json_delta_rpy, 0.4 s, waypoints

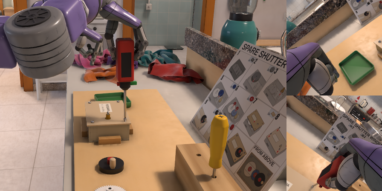R 542 -43 247, 2 1 -100, 100 6 2, 35, tips 15 21 124, 21 71 125, 4 71 125, -12 71 121. L 473 269 150, 1 0 -100, -100 0 -1, 0, tips 21 -44 80, 17 -47 124, 6 -44 74, -10 -40 66. Base. Camera 414 -905 445, 19 92 -33, 98 -19 3

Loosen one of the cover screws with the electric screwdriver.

{"right": {"position": {"x": -0.2, "y": -0.4, "z": -6.1}, "rotation": {"roll": -0.2, "pitch": 0.4, "yaw": 0.0}, "grip": 0.22, "thumb": {"thumb_x": 1.4, "thumb_y": 42.0, "thumb_z": -17.0}, "index": {"index_x": -0.4, "index_y": -23.1, "index_z": -7.1}, "middle": {"middle_x": 0.6, "middle_y": -12.9, "middle_z": -4.1}, "ring": {"ring_x": 0.0, "ring_y": -6.6, "ring_z": -1.5}}, "left": {"position": {"x": 0.8, "y": -0.3, "z": -0.4}, "thumb": {"thumb_x": 0.5, "thumb_y": 0.3, "thumb_z": 0.5}, "index": {"index_x": -0.3, "index_y": -1.2, "index_z": 0.4}, "middle": {"middle_x": 0.0, "middle_y": 0.0, "middle_z": -0.1}, "ring": {"ring_x": 0.0, "ring_y": 0.0, "ring_z": -0.1}}, "base": {"forward": -0.2, "left": 0.0, "turn_left": 0.0}}
